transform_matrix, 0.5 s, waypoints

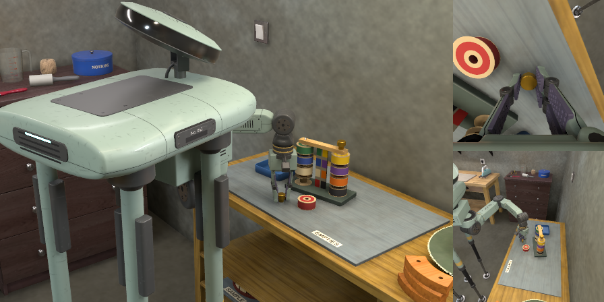R 619 8 35, 0 0 -100, -64 77 0, 25. Base. Camera -832 -916 866, 73 58 -37, 62 -79 0
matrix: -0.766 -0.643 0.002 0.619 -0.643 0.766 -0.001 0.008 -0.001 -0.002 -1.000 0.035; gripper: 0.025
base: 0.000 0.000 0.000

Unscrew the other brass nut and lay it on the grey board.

matrix: -0.765 -0.644 0.002 0.620 -0.644 0.765 -0.001 0.007 0.000 -0.002 -1.000 0.035; gripper: 0.038
